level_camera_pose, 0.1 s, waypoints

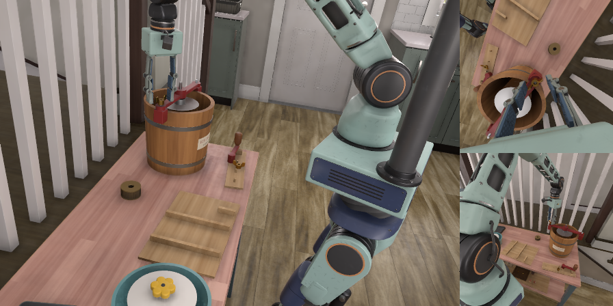R -155 404 1060, 0 100 0, -83 0 -55, 51. Base. Camera 685, 5 47 88, 99 -11 0
R461601515500600500417500445051 B500500500

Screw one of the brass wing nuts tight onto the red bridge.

R462601515500600500496500400051 B501500500
